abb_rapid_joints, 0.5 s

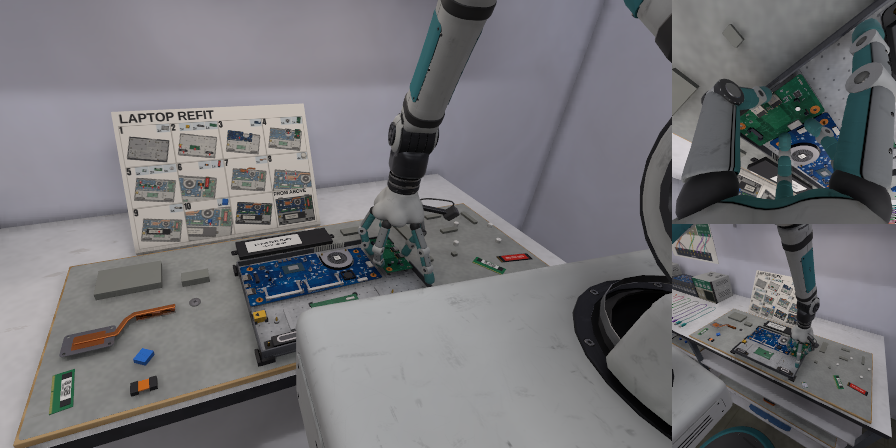R joints 9 50 103 4 27 -106, 569 -67 47, 1 3 -100, -6 100 3, 58, tips 0 -37 147, 100 -32 140, 21 30 147, -21 31 147, -100 -33 139. Torso joints 778. Base. Camera -2 248 501, 81 -27 -52, -29 -96 5
MoveAbsJ [8.6,49.8,103.5,4.4,26.5,-105.8], vmax, fine, tool0;
g_MoveTo 58.0;
Set_thumb [0.0,-36.9,146.8];
Set_index [99.8,-32.5,139.5];
Set_middle [20.5,30.4,146.7];
Set_ring [-21.0,31.0,146.6];
Set_little [-99.8,-32.6,139.5];
Set_torso [778.3];
Set_base [0.0,0.0,0.0];

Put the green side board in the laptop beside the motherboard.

MoveAbsJ [8.5,50.6,103.2,4.5,26.0,-105.9], vmax, fine, tool0;
g_MoveTo 43.2;
Set_thumb [0.0,-31.0,144.8];
Set_index [100.8,-32.5,138.5];
Set_middle [18.7,26.1,145.7];
Set_ring [-19.0,25.8,144.8];
Set_little [-100.8,-32.6,138.5];
Set_base [0.0,-0.2,0.0];
